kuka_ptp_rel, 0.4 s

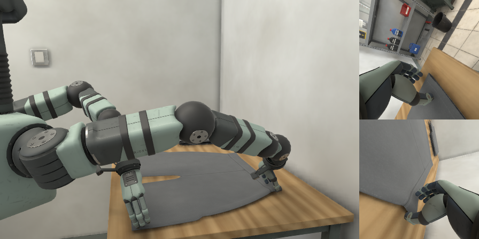R joints 114 43 17 52 -13 -37 -89, 660 -442 25, 34 -18 -92, 62 78 8, 44, tips 13 11 104, 18 67 106, 3 68 105, -10 68 102. L joints 109 -17 80 96 32 -10 -100, 250 -262 28, 20 -16 -97, 63 78 0, 44, tips 12 -11 104, 18 -67 106, 4 -68 105, -10 -68 102. Torso joints 594. Base. Camera -196 -780 419, 75 63 -20, 64 -77 -1

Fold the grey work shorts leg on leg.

R: PTP_REL {A1 -0.01, A2 0.35, A3 -0.03, A4 0.57, A5 -0.44, A6 0.84, A7 -0.36}
R: GRIP(44.3)
L: PTP_REL {A1 -0.42, A2 -0.32, A3 -0.50, A4 -0.02, A5 -0.32, A6 0.51, A7 -0.12}
L: GRIP(44.2)
